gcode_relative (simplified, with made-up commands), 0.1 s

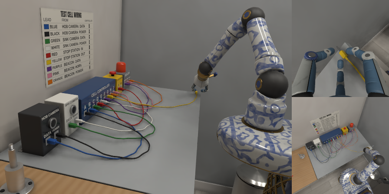R 340 -488 44, 10 -75 -66, -9 65 -75, 35, tips 0 -26 147, 22 13 147, -22 13 147. Base. Camera 317 974 433, 23 -92 -32, -96 -26 7

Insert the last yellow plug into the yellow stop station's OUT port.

G91 G1 X3.0 Y-1.5 Z-5.5 A0.2 B-0.1 C-0.3 S25.6
M100 (thumb) 0.0 0.5 -1.0
M100 (index) -2.9 -1.2 -1.9
M100 (middle) 3.3 -2.3 -1.9
